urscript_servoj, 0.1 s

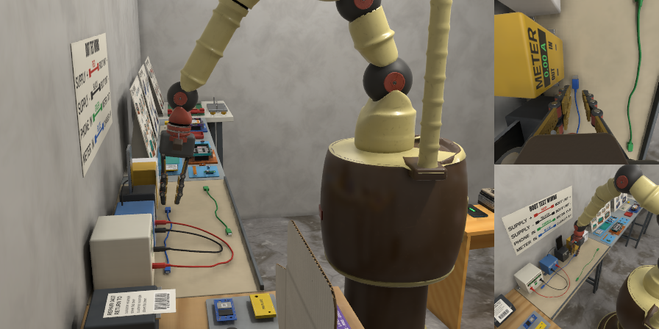R joints -3 23 33 93 5 22 78, 623 36 51, 15 4 -99, -97 -17 -16, 24. Torso joints 253. Base. Camera 401 1433 538, 1 -96 -27, -100 -1 -1
servoj([-0.0456, 0.4026, 0.5746, 1.6210, 0.0822, 0.3841, 1.3667])
rq_move(208)
set_torso([0.253])
set_base([0.000, 0.000, 0.0000])

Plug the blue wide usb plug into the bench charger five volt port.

servoj([-0.0498, 0.4139, 0.5779, 1.6147, 0.0529, 0.3675, 1.4000])
set_base([0.000, 0.000, -0.0001])
